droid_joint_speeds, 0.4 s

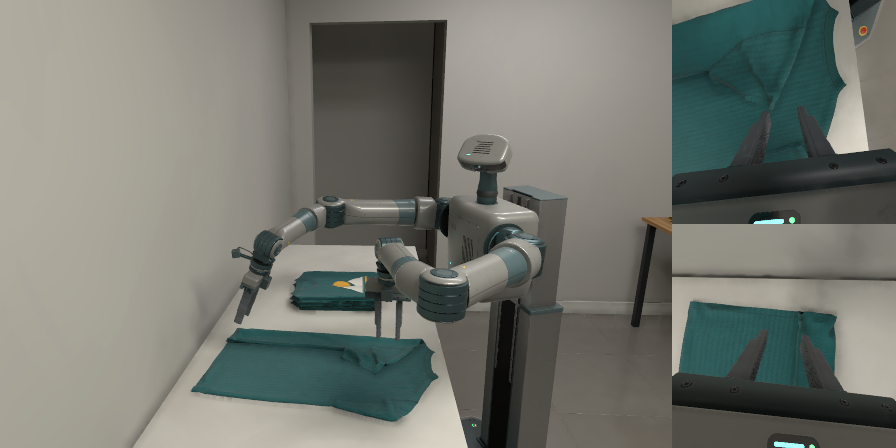R joints 94 11 -99 61 -103 78 -102, 834 -92 131, 35 -14 -93, -42 -90 -3, 53. L joints 95 38 -92 134 93 -88 -22, 427 143 132, 0 0 -100, -89 46 0, 44. Torso joints 660. Base. Camera 859 1348 819, -22 -94 -27, -97 23 -1

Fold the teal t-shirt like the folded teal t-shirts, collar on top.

[-0.01, -0.03, 0.00, -0.05, 0.00, 0.00, -0.02, 0.59, -0.01, 0.02, 0.00, -0.02, 0.00, 0.01, -0.03, 0.66, 0.000, 0.085, 0.107, 0.070]
